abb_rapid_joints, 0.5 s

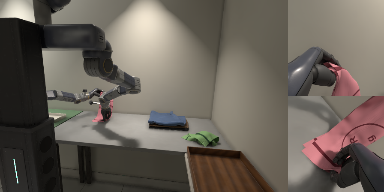R joints 17 65 -107 66 36 -40 61, 580 -19 794, 1 0 -100, 95 31 1, 21, tips 16 34 121, 21 68 124, 4 72 124, -13 72 121, -28 74 109. L joints 19 51 -66 36 4 33 84, 729 35 966, 40 -84 -37, -77 -8 -64, 0, tips 19 -48 120, 22 -60 126, 4 -48 122, -13 -49 122, -27 -51 110. Torso joints 622. Base. Camera -603 -515 1259, 97 14 -21, 15 -99 2
T_ROB_R: MoveAbsJ [17.3,64.8,-107.0,66.0,36.0,-39.9,61.0], vmax, fine, tool0;
T_ROB_R: g_MoveTo 20.8;
T_ROB_R: Set_thumb [16.2,34.5,121.2];
T_ROB_R: Set_index [20.6,68.4,124.0];
T_ROB_R: Set_middle [4.3,72.2,124.1];
T_ROB_R: Set_ring [-12.7,71.6,121.5];
T_ROB_R: Set_little [-27.6,73.8,109.1];
T_ROB_L: MoveAbsJ [18.6,51.1,-66.3,35.9,4.2,32.6,84.2], vmax, fine, tool0;
T_ROB_L: g_MoveTo 0.0;
T_ROB_L: Set_thumb [19.1,-48.4,120.3];
T_ROB_L: Set_index [22.5,-59.8,126.4];
T_ROB_L: Set_middle [4.2,-48.0,122.4];
T_ROB_L: Set_ring [-12.7,-49.0,121.7];
T_ROB_L: Set_little [-27.4,-51.3,109.6];
Set_torso [622.5];
Set_base [0.0,0.0,0.0];

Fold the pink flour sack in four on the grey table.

T_ROB_R: MoveAbsJ [16.9,64.5,-107.1,65.0,36.9,-39.6,60.3], vmax, fine, tool0;
T_ROB_R: g_MoveTo 32.3;
T_ROB_R: Set_thumb [15.2,26.5,123.7];
T_ROB_R: Set_index [20.9,70.9,125.2];
T_ROB_R: Set_middle [4.3,72.2,125.9];
T_ROB_R: Set_ring [-12.7,68.4,121.5];
T_ROB_R: Set_little [-27.6,70.4,109.1];
T_ROB_L: MoveAbsJ [18.4,51.2,-66.3,35.5,4.3,32.7,84.3], vmax, fine, tool0;
T_ROB_L: Set_thumb [20.1,-71.4,106.9];
T_ROB_L: Set_index [19.8,-35.5,116.0];
T_ROB_L: Set_middle [5.1,-44.5,120.2];
T_ROB_L: Set_ring [-12.7,-48.9,121.7];
T_ROB_L: Set_little [-27.1,-52.1,109.6];
